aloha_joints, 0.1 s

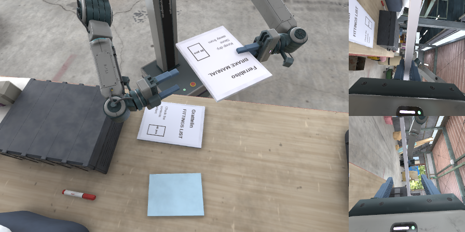R joints 19 31 53 -64 103 -14, 553 -362 973, 9 100 0, 0 0 100, 70. L joints 38 -12 35 77 -101 -17, 592 -103 973, -36 -93 0, 0 0 100, 12. Torso joints 903. Camera 868 -562 1433, -40 23 -89, 58 81 -5
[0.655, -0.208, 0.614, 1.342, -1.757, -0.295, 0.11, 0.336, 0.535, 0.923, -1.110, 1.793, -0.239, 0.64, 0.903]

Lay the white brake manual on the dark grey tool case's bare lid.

[0.654, -0.207, 0.612, 1.354, -1.760, -0.298, 0.00, 0.300, 0.498, 1.013, -1.123, 1.736, -0.200, 0.64, 0.903]
